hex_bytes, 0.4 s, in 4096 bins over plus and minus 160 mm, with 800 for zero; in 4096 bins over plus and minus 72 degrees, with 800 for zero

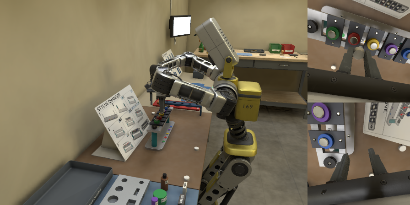R 13 557 1485, 0 100 -9, -100 0 2, 41. L 49 526 1307, 0 100 -1, 22 0 98, 24. Base. Camera 707, 0 35 94, 100 0 0

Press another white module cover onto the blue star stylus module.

3658829977FA7BD8019FC87B96985F80580D841FFF800800800
